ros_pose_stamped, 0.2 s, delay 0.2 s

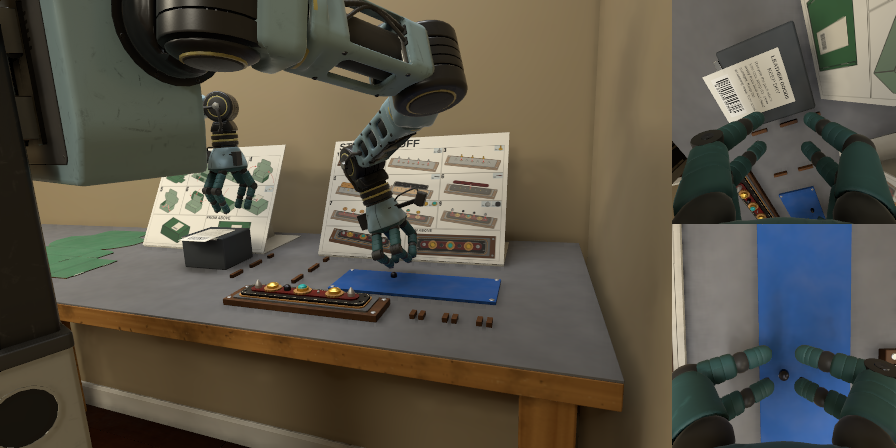R 512 -107 30, 12 -32 -94, -93 -36 0, 19, tips 19 -18 109, 19 17 109, -19 18 109, -19 -17 109. L 397 294 140, 0 0 -100, 100 2 0, 40, tips 19 28 131, 19 -28 131, -19 -28 131, -19 28 131. Base. Camera -164 -610 293, 69 70 -20, 70 -71 -6
right_pose: {position: {x: 0.5118, y: -0.1068, z: 0.0299}, orientation: {x: 0.811, y: -0.559, z: 0.142, w: 0.098}}
right_gripper: {position: 0.0190}
right_thumb: {thumb_x: 0.0186, thumb_y: -0.0178, thumb_z: 0.1091}
right_index: {index_x: 0.0186, index_y: 0.0174, index_z: 0.1093}
right_middle: {middle_x: -0.0186, middle_y: 0.0178, middle_z: 0.1094}
right_ring: {ring_x: -0.0186, ring_y: -0.0174, ring_z: 0.1092}
left_pose: {position: {x: 0.3969, y: 0.2942, z: 0.1401}, orientation: {x: -0.700, y: -0.714, z: 0.001, w: 0.000}}
left_gripper: {position: 0.0399}
left_thumb: {thumb_x: 0.0186, thumb_y: 0.0280, thumb_z: 0.1310}
left_index: {index_x: 0.0186, index_y: -0.0281, index_z: 0.1313}
left_middle: {middle_x: -0.0186, middle_y: -0.0278, middle_z: 0.1314}
left_ring: {ring_x: -0.0186, ring_y: 0.0279, ring_z: 0.1313}
base: {forward: 0.0000, left: 0.0000, turn_left: 0.000}

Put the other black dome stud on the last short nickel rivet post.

right_pose: {position: {x: 0.5123, y: -0.1082, z: 0.0114}, orientation: {x: 0.811, y: -0.559, z: 0.142, w: 0.098}}
right_gripper: {position: 0.0189}
right_thumb: {thumb_x: 0.0186, thumb_y: -0.0182, thumb_z: 0.1097}
right_index: {index_x: 0.0186, index_y: 0.0173, index_z: 0.1094}
right_middle: {middle_x: -0.0186, middle_y: 0.0185, middle_z: 0.1097}
right_ring: {ring_x: -0.0186, ring_y: -0.0173, ring_z: 0.1093}
left_gripper: {position: 0.0402}
left_thumb: {thumb_x: 0.0186, thumb_y: 0.0284, thumb_z: 0.1310}
left_index: {index_x: 0.0186, index_y: -0.0282, index_z: 0.1312}
left_middle: {middle_x: -0.0186, middle_y: -0.0276, middle_z: 0.1313}
left_ring: {ring_x: -0.0186, ring_y: 0.0280, ring_z: 0.1312}
base: {forward: 0.0000, left: -0.0001, turn_left: 0.000}
